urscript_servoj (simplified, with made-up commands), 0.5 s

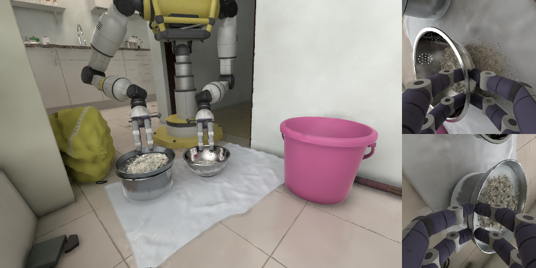R joints -19 34 -24 118 -10 -53 49, 498 -390 145, 62 -4 -78, 78 -5 62, 0, tips 30 -2 230, 29 23 231, -29 23 231, -29 -3 230. L joints -2 4 -47 94 -22 -52 33, 525 -61 90, 59 -24 -77, -71 29 -64, 1, tips 30 13 233, 29 -13 234, -29 -14 234, -29 12 234. Torso joints 307. Camera 1430 -434 513, -88 34 -32, 37 93 -5
right: servoj([-0.3257, 0.5890, -0.4153, 2.0536, -0.1791, -0.9254, 0.8569])
right: rq_move(255)
right: set_thumb([0.030, -0.002, 0.230])
right: set_index([0.029, 0.023, 0.231])
right: set_middle([-0.029, 0.023, 0.231])
right: set_ring([-0.029, -0.003, 0.230])
left: servoj([-0.0301, 0.0682, -0.8217, 1.6385, -0.3904, -0.9056, 0.5752])
left: rq_move(254)
left: set_thumb([0.030, 0.013, 0.233])
left: set_index([0.029, -0.013, 0.234])
left: set_middle([-0.029, -0.014, 0.234])
left: set_ring([-0.029, 0.012, 0.234])
set_torso([0.307])

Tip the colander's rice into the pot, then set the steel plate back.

right: servoj([-0.3298, 0.5882, -0.4139, 2.0539, -0.1879, -0.9180, 0.8597])
right: set_thumb([0.030, 0.008, 0.225])
right: set_index([0.029, 0.006, 0.224])
right: set_middle([-0.029, 0.007, 0.225])
right: set_ring([-0.029, 0.013, 0.222])
left: servoj([-0.0364, 0.0720, -0.8215, 1.6405, -0.4035, -0.8869, 0.5843])
left: rq_move(255)
left: set_thumb([0.029, -0.003, 0.226])
left: set_index([0.029, 0.014, 0.221])
left: set_middle([-0.029, 0.012, 0.221])
left: set_ring([-0.029, -0.014, 0.221])
